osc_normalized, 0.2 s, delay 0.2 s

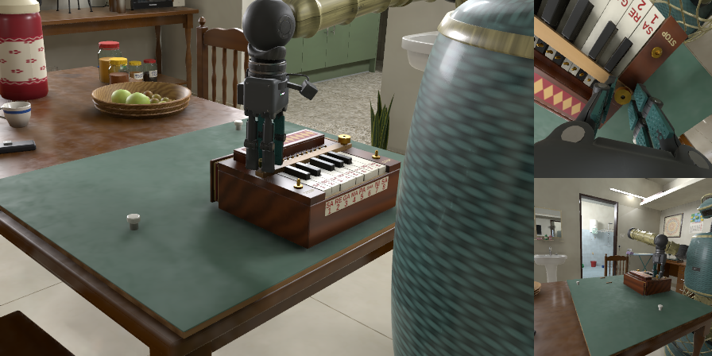R 542 -62 145, 0 0 -100, -38 92 0, 31. Base. Camera -169 682 508, 64 -68 -36, -72 -70 3

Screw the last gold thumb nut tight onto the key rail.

[-0.002, -0.002, 0.000, 0.001, 0.001, 0.233, 0.45, 0.000, 0.000, 0.000]
